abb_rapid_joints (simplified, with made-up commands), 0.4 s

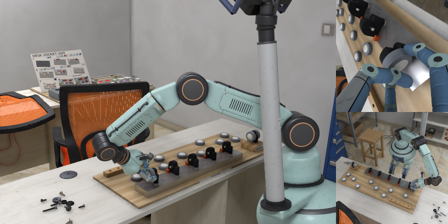R joints -49 56 68 -38 95 -26, 379 287 91, 2 -79 -62, -1 62 -79, 42, tips 0 23 114, 30 12 149, -29 12 149. Torso joints 214. Base. Camera -651 1129 748, 71 -64 -30, -67 -75 2
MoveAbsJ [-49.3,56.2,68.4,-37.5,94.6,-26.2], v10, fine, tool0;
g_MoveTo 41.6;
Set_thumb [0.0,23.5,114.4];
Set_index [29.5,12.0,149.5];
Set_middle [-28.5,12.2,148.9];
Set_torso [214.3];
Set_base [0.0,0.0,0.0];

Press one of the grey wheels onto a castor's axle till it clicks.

MoveAbsJ [-49.3,57.2,66.5,-36.8,95.8,-26.4], v20, fine, tool0;
g_MoveTo 26.8;
Set_thumb [0.0,23.4,114.5];
Set_index [14.8,9.8,146.1];
Set_middle [-14.3,9.2,146.0];
Set_base [-0.1,-0.1,0.0];
